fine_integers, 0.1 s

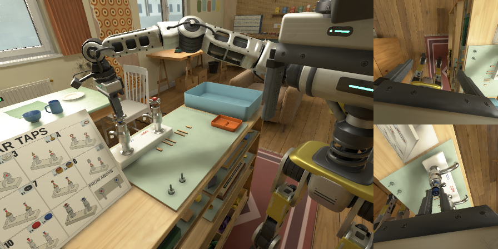R 460 -572 223, -12 0 -99, 4 -100 0, 17. L 404 -1 388, 0 0 -100, 0 -100 0, 110. Base. Camera 649 60 513, -53 -68 -50, -78 63 -4
45991,-57162,22260,31328,578,-1944,1739,40406,-84,38808,31406,23,16,11000,0,0,0

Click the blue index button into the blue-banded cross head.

46024,-57206,21367,31328,593,-1933,0,40402,-92,38811,31407,23,17,11000,8,1,0
